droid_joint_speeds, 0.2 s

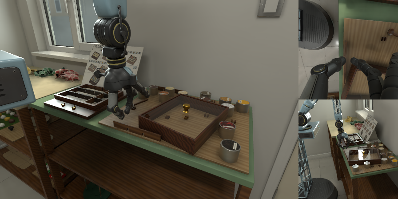R joints 6 35 3 144 -3 -6 -14, 461 -15 87, 11 3 -99, 97 21 12, 12, tips 0 -19 176, 30 123 159, 0 17 178, -30 125 157. Torso joints 578. Base. Camera 94 -457 381, 69 60 -40, 66 -76 0

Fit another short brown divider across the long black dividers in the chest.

[-0.02, 0.08, -0.01, 0.00, 0.00, -0.09, 0.00, 0.91, 0.000, 0.000, 0.000, 0.000, 0.000, 0.000, 0.000, 0.000, 0.000, 0.000, 0.000, 0.000, 0.000, 0.000, 0.000, 0.00]
